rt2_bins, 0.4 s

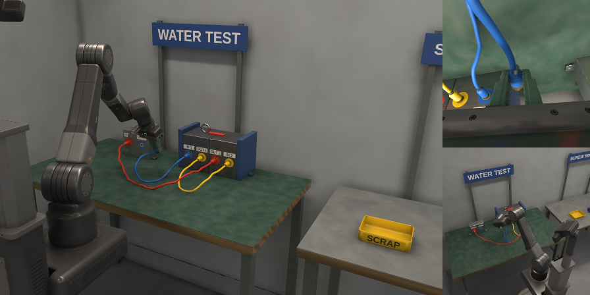R 692 86 117, 42 -9 -91, 21 98 0, 17. Base. Camera -797 -866 712, 87 37 -32, 40 -92 2

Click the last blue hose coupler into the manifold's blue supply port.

0 141 204 125 128 128 144 254 128 128 128
